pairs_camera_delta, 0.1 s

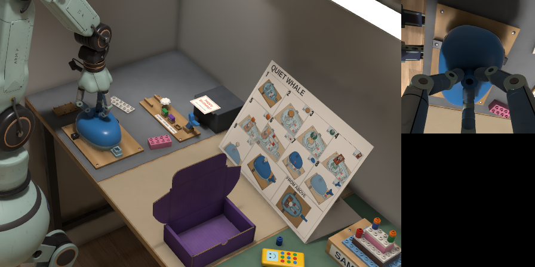R -298 -64 1847, -7 78 62, 93 -17 31, 18, tips 0 -15 146, 15 10 146, -16 10 146. Base. Camera 1204, 6 -78 -62

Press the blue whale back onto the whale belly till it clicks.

position x=+0 y=-1 z=+0 grip=+5 thumb thumb_x=+0 thumb_y=-4 thumb_z=+0 index index_x=+3 index_y=+2 index_z=+0 middle middle_x=-3 middle_y=+2 middle_z=+0
